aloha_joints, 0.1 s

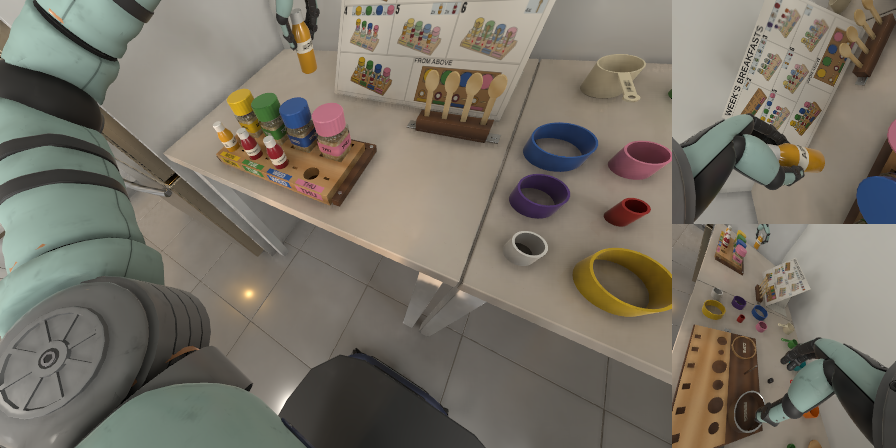R joints 127 101 -68 58 -108 133 85, 505 -503 1091, 0 0 -100, 68 74 0, 64, tips 12 1 105, 18 78 105, 4 78 105. L joints 111 93 -63 95 112 -92 39, 623 382 999, 6 25 -97, -97 24 0, 24, tips 14 -20 104, 17 -59 105, 3 -56 105. Torso joints 81. Base. Head 33 40. Camera 252 46 1151, 35 42 -84, 51 -84 -20
[1.935, 1.618, -1.095, 1.651, 1.947, -1.607, 0.686, 0.30, 0.014, -0.020, 0.104, 0.017, -0.059, 0.105, 0.003, -0.056, 0.105, 2.208, 1.759, -1.181, 1.020, -1.878, 2.317, 1.488, 0.79, 0.012, 0.001, 0.105, 0.018, 0.078, 0.105, 0.004, 0.078, 0.105, 0.081, 0.000, 0.000, 0.000, 0.578, 0.702]

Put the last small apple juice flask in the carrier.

[1.917, 1.708, -1.057, 1.752, 2.037, -1.573, 0.583, 0.12, 0.014, -0.039, 0.098, 0.016, -0.043, 0.101, 0.004, -0.052, 0.103, 2.209, 1.761, -1.180, 1.023, -1.877, 2.318, 1.490, 0.80, 0.012, 0.001, 0.105, 0.018, 0.078, 0.105, 0.004, 0.078, 0.105, 0.081, 0.000, 0.000, 0.000, 0.578, 0.702]
